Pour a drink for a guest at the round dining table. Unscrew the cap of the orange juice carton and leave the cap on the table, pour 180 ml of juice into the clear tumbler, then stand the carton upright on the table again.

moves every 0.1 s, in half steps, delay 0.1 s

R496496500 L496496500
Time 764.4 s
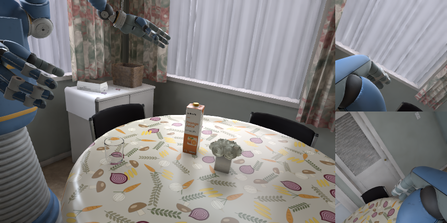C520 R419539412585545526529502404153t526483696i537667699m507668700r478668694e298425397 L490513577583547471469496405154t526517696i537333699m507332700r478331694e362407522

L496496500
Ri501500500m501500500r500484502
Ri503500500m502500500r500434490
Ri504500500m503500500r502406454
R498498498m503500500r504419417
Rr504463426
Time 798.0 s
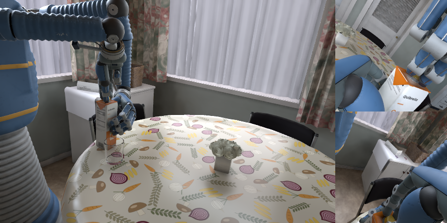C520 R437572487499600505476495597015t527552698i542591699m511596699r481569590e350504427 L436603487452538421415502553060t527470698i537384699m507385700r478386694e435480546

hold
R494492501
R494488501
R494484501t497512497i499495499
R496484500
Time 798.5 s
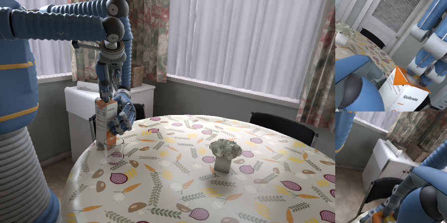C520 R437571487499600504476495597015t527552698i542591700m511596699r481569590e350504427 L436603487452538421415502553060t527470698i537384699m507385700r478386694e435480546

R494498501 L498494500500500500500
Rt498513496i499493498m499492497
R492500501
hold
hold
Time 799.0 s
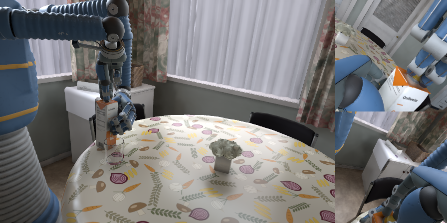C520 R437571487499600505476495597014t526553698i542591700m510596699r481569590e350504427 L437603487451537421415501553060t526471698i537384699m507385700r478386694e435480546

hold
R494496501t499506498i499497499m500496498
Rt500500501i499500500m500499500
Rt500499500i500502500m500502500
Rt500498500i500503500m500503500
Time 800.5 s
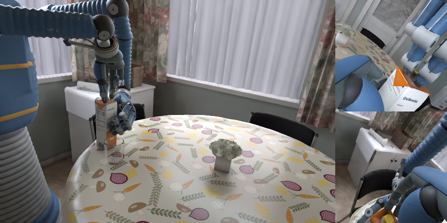C520 R438572487500600502507498600035t526544698i542606700m511606700r482564606e344500410 L436603487451538421415501553060t525471698i537384700m507385700r478386694e435480546

R494494501506578497500e454450408
R492494501506578497500
R494492499506572497500
R494496501504566498500
R494496501502560498500
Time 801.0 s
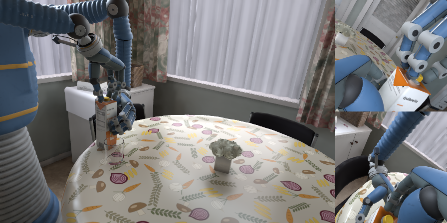C520 R437572487502600502560497580035t526544698i542606700m511606700r482564606e334482396 L436603487451537421415501553060t525471698i537384700m507385700r478386694e435480546

R494496503502556498500
R494494501502552498500
R494496501500550498500
R496496500498548498500
R496496500498544498500e495390641
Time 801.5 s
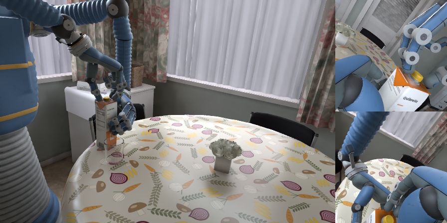C520 R437572488503600503587496549035t526544698i542606700m511605700r482564606e331451412 L436603487451537421415501553060t525471698i537384700m507385700r478386694e435480546

R496496500498542498500e493410649 Lt501462491r500506498
R494496501498540498500
R494496499496540500500e490446658
R494498501496536500500e494474613
R494498501
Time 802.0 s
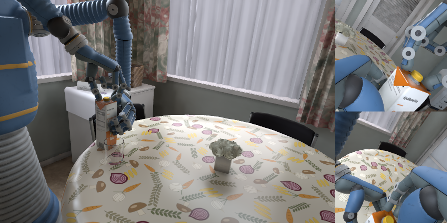C520 R437571488504600502598496520035t526544698i542606700m511606700r482564606e327432447 L436603487451537421415502553060t525471698i537384700m507385700r478386693e435480546

R494500499496510498500
hold
hold
hold
R492500503t500504500i500494500m501495500e515520466
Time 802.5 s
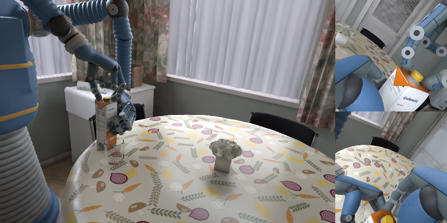C520 R437572487504600501599496516035t526544698i542606700m511606700r482564606e326432451 L436603487451537421415501553060t525471698i537384700m507385700r478386693e435480546

R492500503e516520464
R492500503t500504500i500494500m500495500e515520466 Lt502462491r501505499
Rt500504500i500494500m500495500e514516478
Rt500504500i500494500m500495500
R492498501500498500500t500504500i500494500m500495500
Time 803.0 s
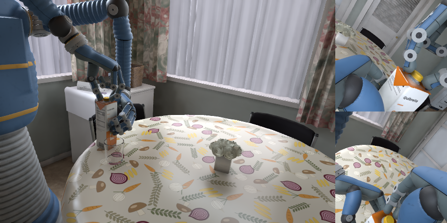C520 R437572488504600500599496516021t526550698i542596700m511597700r482564606e327432448 L436603487451537421415502553060t525471698i537384700m507385700r478386693e435480546

R494498501500484500500t500499500i500494500m500495500e520536423
R494498501500470500500t500501500i499498500m500499500e526562365
R496498498500458500500t501506499i499497499m500498499r500500499
R496498496502456500500t501512497i499496498m500497498r500500495
R496498498504454500500t501514496i499494497m499495497
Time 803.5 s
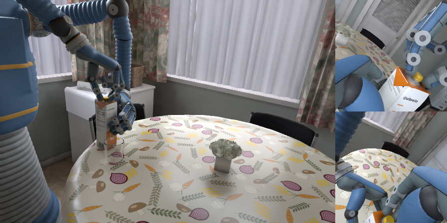C520 R437572488504600499593497536017t527551698i542593700m511595700r482564605e330442426 L436603487452538421415502553060t525471698i537384700m507385700r478386693e435480546

R496498500504454500500r500500495
R496498500504452500500t500513497i499492498m500494498r500500495
R496496498504450500500m500494498
R496496498504450500500r500501495
R498498498504446500500
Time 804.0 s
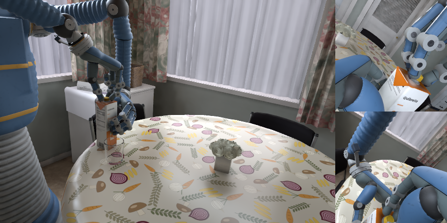C520 R437572488503600501574497567015t526552698i543592700m511595699r482565597e332469399 L437603487452538421415502553060t525471698i537384700m507385700r478386693e435480546

R498498500502440500500i498494498r500501496e525654473 Lt503462491r500505499
R498498500502436502500r500501496
R498498500502432502500
R500498500502424502500r500502498
R498498502500420502500
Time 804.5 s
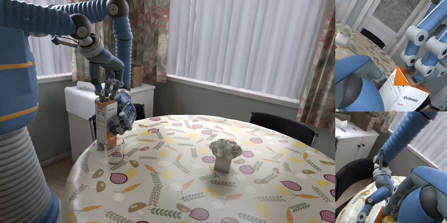C520 R437572487502600504533496594015t526552698i542592700m511595699r482567591e338495398 L437603487452538421415502553060t526471698i537384700m507385700r478386693e435480546

R498498504500426500500r499502499
R496498504498438500500e554536629
R496498504496448500500
R494496503494452501500
R494496505494464501500
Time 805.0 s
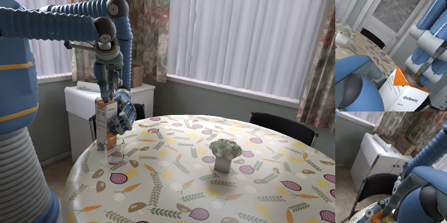C520 R437572487500600506484494599015t526552698i542592700m511595699r481569590e348503420 L437603487452538421415502553060t526471698i537384700m507385700r478386693e435480546

R492496505494480501500
hold
hold
hold
hold
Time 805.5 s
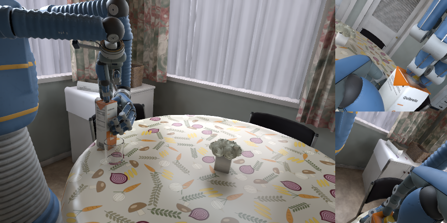C520 R437572487499600504476496597015t526552698i542592700m511595699r481569590e350502427 L436603487452537421415502553060t526471698i537384700m507385700r478386693e435480546

hold
R494496501500500500500
R492496503
hold
hold
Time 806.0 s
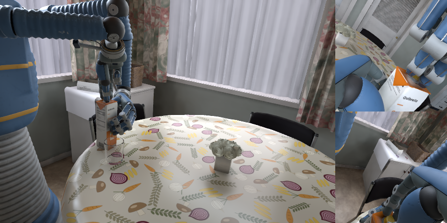C520 R437572488499600504476496597016t526552698i542592700m511594699r481569590e350502428 L437603487452537421415502553060t526471698i537384700m507385700r478386693e435480546

hold
hold
R494492499
R494490499
R494486501t502514496
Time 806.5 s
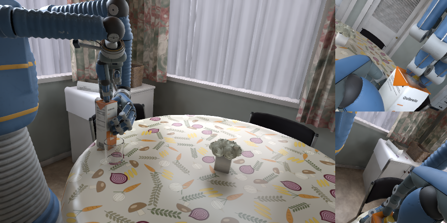C520 R437571488499600504476496597015t526552698i542592700m511594699r481569590e350502428 L437603487452537421415502553060t526471698i537384700m507385700r478386693e435480546

R492488501
R492490501
hold
hold
hold
